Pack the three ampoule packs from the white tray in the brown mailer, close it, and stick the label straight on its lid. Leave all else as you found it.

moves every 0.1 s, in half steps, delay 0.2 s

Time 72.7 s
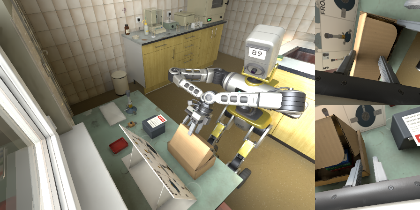C539 R529679416440568459445502584024e522633495 L538663388465591476573542553053e617595365

R440494478510494467500
R427494462509492460500
R422492453508492456500
R422490453508492456500
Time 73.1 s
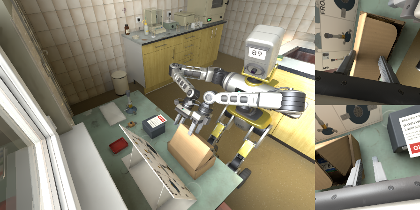C539 R515678414463585463443510582024e524629505 L538663388465591476573542553053e617595365

R432492451508492457500
R443496451506492461500
R465502445505492467500
R488508438505494474500
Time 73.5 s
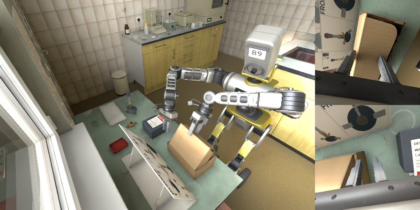C539 R501676403495594467444525579024e522630490 L538663388465591476574542553053e617595365

R514518423504496480500
R534524412504498482500
R540528419502498486500
R536530437502498490500 L500502500500502500497
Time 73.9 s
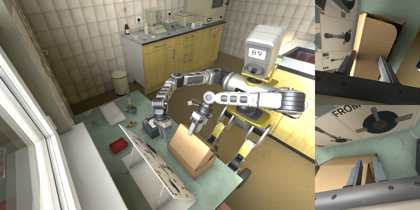C539 R502678389512595470445532578024e524632474 L538663388465591476574542553053e617595365

R531534459501500494500 L500512500
R528540475501500498500 L500526500500500500495
R523534492 L500536500
R520524504 L503538499500500500496
